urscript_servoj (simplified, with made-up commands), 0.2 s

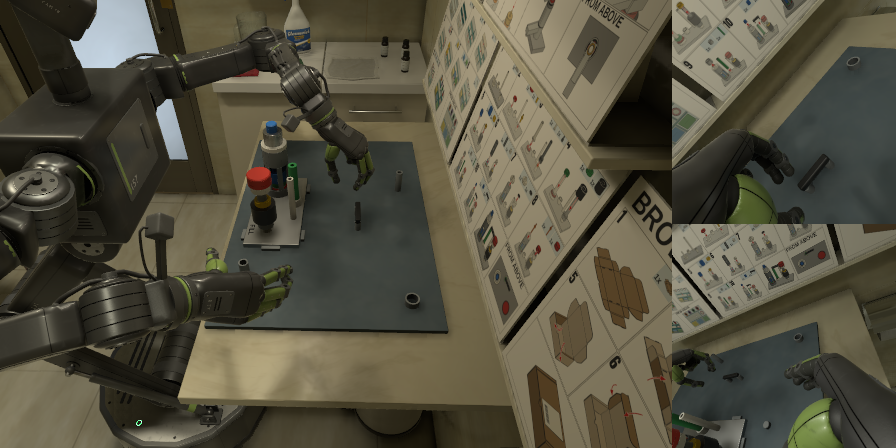R joints 71 104 -66 124 -46 43 -139, 370 -280 180, -1 89 -45, 96 -11 -24, 96, tips 15 -12 123, 21 106 124, 4 106 125, -13 107 122, -28 104 102. L joints 95 31 -86 103 65 -75 58, 520 42 103, 0 0 -100, -95 30 0, 32, tips 15 -23 124, 23 -70 126, 6 -70 126, -10 -40 66, -22 -39 60. Torso joints 342. Base. Camera 516 -736 674, -2 74 -67, 100 2 0
right: servoj([1.2473, 1.8177, -1.1491, 2.1569, -0.8057, 0.7443, -2.4284])
right: rq_move(0)
right: set_thumb([0.015, -0.012, 0.123])
right: set_index([0.021, 0.106, 0.124])
right: set_middle([0.004, 0.106, 0.125])
right: set_ring([-0.013, 0.107, 0.122])
right: set_little([-0.028, 0.104, 0.102])
left: servoj([1.6646, 0.5327, -1.4950, 1.8031, 1.1418, -1.3084, 1.0176])
left: rq_move(169)
left: set_thumb([0.015, -0.023, 0.124])
left: set_index([0.023, -0.070, 0.126])
left: set_middle([0.006, -0.070, 0.126])
left: set_ring([-0.010, -0.040, 0.066])
left: set_little([-0.022, -0.039, 0.060])
set_torso([0.342])
set_base([0.000, 0.000, 0.0000])

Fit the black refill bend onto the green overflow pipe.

right: servoj([1.2471, 1.8175, -1.1482, 2.1588, -0.8066, 0.7434, -2.4261])
left: servoj([1.6427, 0.4066, -1.5329, 1.7027, 1.0414, -1.3846, 1.2145])
left: set_index([0.024, -0.070, 0.126])
left: set_middle([0.006, -0.071, 0.126])
left: set_little([-0.021, -0.038, 0.060])
set_base([0.000, 0.000, 0.0001])
